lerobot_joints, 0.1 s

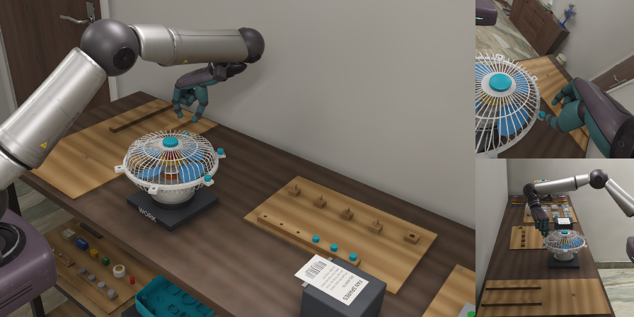R joints 15 52 10 50 31 102 -120, 600 10 188, -6 13 -99, -38 91 14, 11, tips 15 28 124, 15 65 125, 6 43 74, -10 40 66, -21 39 60. Torso joints 635. Base. Camera -213 -782 751, 68 52 -52, 63 -78 3
{"j1.pos": 14.9, "j2.pos": 51.7, "j3.pos": 9.5, "j4.pos": 50.0, "j5.pos": 31.1, "j6.pos": 102.1, "j7.pos": -119.7, "grip.pos": 12, "thumb_x.pos": 15.0, "thumb_y.pos": 28.1, "thumb_z.pos": 124.3, "index_x.pos": 15.3, "index_y.pos": 65.2, "index_z.pos": 125.5, "middle_x.pos": 6.3, "middle_y.pos": 43.5, "middle_z.pos": 73.9, "ring_x.pos": -9.7, "ring_y.pos": 40.4, "ring_z.pos": 66.4, "little_x.pos": -21.1, "little_y.pos": 39.3, "little_z.pos": 59.7, "t1.pos": 635.2, "forward.pos": 0.0, "left.pos": 0.0, "turn_left.pos": 0.0}

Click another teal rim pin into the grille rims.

{"j1.pos": 19.9, "j2.pos": 45.8, "j3.pos": 7.8, "j4.pos": 55.8, "j5.pos": 34.8, "j6.pos": 96.3, "j7.pos": -113.9, "grip.pos": 12, "thumb_x.pos": 15.2, "thumb_y.pos": 28.0, "thumb_z.pos": 124.3, "index_x.pos": 15.2, "index_y.pos": 65.6, "index_z.pos": 125.5, "middle_x.pos": 6.2, "middle_y.pos": 43.5, "middle_z.pos": 73.4, "ring_x.pos": -9.8, "ring_y.pos": 40.4, "ring_z.pos": 65.9, "little_x.pos": -20.9, "little_y.pos": 39.8, "little_z.pos": 59.4, "t1.pos": 635.2, "forward.pos": 0.0, "left.pos": 0.1, "turn_left.pos": 0.0}
